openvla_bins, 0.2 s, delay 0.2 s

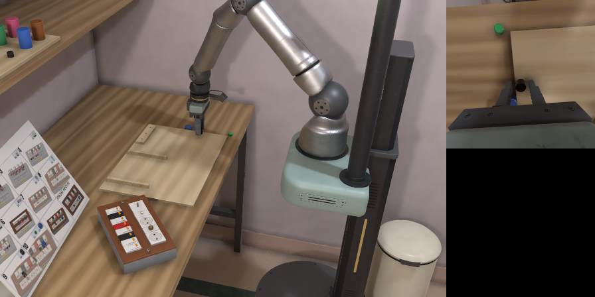R -86 -72 1934, -3 85 53, -22 51 -83, 35. Base. Camera 996, 2 -85 -53

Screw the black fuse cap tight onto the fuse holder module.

128 126 127 128 128 128 0 128 128 128
